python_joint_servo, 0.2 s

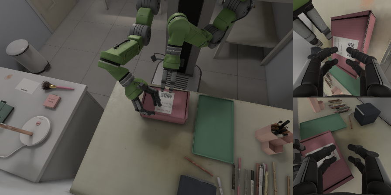R joints 1 7 46 65 85 -118 72, 609 -28 128, 26 70 -67, 94 -34 0, 29, tips 18 -23 147, 18 22 147, -18 24 147, -18 -24 147. L joints -39 -17 49 100 16 -121 75, 499 4 127, 66 3 -75, -75 -9 -65, 20, tips 18 18 147, 18 -18 147, -18 -18 146, -18 18 147. Torso joints 586. Base. Camera 831 60 691, -41 -21 -89, -31 95 -8
right.servo_j([0.014, 0.122, 0.811, 1.131, 1.475, -2.053, 1.264])
right.gripper.move(0.029)
right.move_thumb(0.018, -0.023, 0.147)
right.move_index(0.018, 0.022, 0.147)
right.move_middle(-0.018, 0.024, 0.147)
right.move_ring(-0.018, -0.024, 0.147)
left.servo_j([-0.674, -0.291, 0.860, 1.740, 0.275, -2.120, 1.302])
left.gripper.move(0.020)
left.move_thumb(0.018, 0.018, 0.147)
left.move_index(0.018, -0.018, 0.147)
left.move_middle(-0.018, -0.018, 0.146)
left.move_ring(-0.018, 0.018, 0.147)
torso.move(0.586)
base.move(0.000, 0.000, 0.000)

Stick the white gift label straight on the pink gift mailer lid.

right.servo_j([0.097, 0.011, 0.909, 1.216, 1.493, -2.086, 1.361])
right.gripper.move(0.031)
right.move_index(0.018, 0.023, 0.147)
right.move_middle(-0.018, 0.025, 0.147)
right.move_ring(-0.018, -0.025, 0.147)
left.servo_j([-0.621, -0.202, 0.836, 1.687, 0.291, -2.102, 1.254])
torso.move(0.583)
